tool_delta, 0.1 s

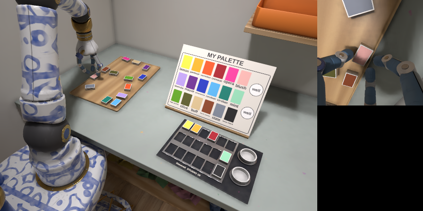R -285 500 833, 0 100 1, -84 0 54, 30, tips 0 -39 147, 13 8 147, -13 8 147. Base. Camera 540, 2 64 77, 100 -4 0

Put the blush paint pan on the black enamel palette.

R499498504500500499501t500499500i500500500m500500500 B500500500
